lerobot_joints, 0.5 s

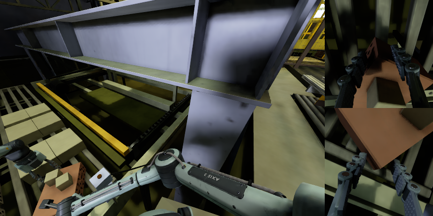R joints 51 -21 -110 64 28 -51 51, 388 355 256, 34 44 -83, 85 -52 8, 49. L joints 62 51 -96 37 -68 63 37, 561 539 257, -1 -17 -99, 86 -51 8, 49. Torso joints 22. Camera 158 -14 902, 82 -15 -55, -17 -98 0
{"right_j1.pos": 51.2, "right_j2.pos": -20.7, "right_j3.pos": -109.7, "right_j4.pos": 64.4, "right_j5.pos": 27.7, "right_j6.pos": -51.1, "right_j7.pos": 51.2, "right_grip.pos": 42, "left_j1.pos": 62.2, "left_j2.pos": 51.2, "left_j3.pos": -95.7, "left_j4.pos": 36.9, "left_j5.pos": -67.6, "left_j6.pos": 63.3, "left_j7.pos": 37.1, "left_grip.pos": 42, "t1.pos": 22.2}

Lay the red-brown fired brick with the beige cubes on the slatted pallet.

{"right_j1.pos": 50.5, "right_j2.pos": -21.1, "right_j3.pos": -109.3, "right_j4.pos": 62.8, "right_j5.pos": 23.5, "right_j6.pos": -49.1, "right_j7.pos": 53.4, "right_grip.pos": 39, "left_j1.pos": 61.7, "left_j2.pos": 50.5, "left_j3.pos": -95.1, "left_j4.pos": 35.6, "left_j5.pos": -66.1, "left_j6.pos": 65.9, "left_j7.pos": 35.1, "left_grip.pos": 39, "t1.pos": 23.5}
